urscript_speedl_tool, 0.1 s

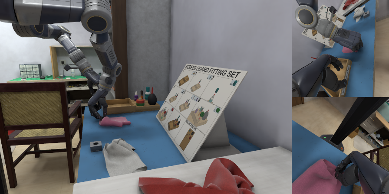R -211 290 826, 24 97 4, -95 24 -19, 0, tips 16 34 123, 23 48 125, 6 49 123, -10 41 60, -21 40 54. L -260 219 971, 7 99 12, -88 1 48, 35, tips 15 -22 125, 23 -71 125, 6 -72 125, -10 -40 66, -21 -39 60. Base. Camera 310, 0 23 97, 100 0 0

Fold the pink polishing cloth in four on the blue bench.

speedl(in_tool([0.000, 0.000, 0.000, 0.00, 0.00, 0.00]), a=5) # right
rq_move(214) # right
set_thumb([0.000, 0.000, 0.000]) # right
set_index([0.000, 0.038, -0.009]) # right
set_middle([-0.006, 0.023, -0.001]) # right
set_ring([0.000, 0.000, 0.000]) # right
set_little([0.000, 0.000, 0.000]) # right
speedl(in_tool([0.000, 0.000, 0.000, 0.00, 0.00, 0.00]), a=5) # left
rq_move(162) # left
set_thumb([0.000, 0.000, 0.000]) # left
set_index([0.000, 0.000, 0.000]) # left
set_middle([0.000, 0.000, 0.000]) # left
set_ring([0.000, 0.000, 0.000]) # left
set_little([0.000, 0.000, 0.000]) # left
set_base([0.000, 0.000, 0.00])
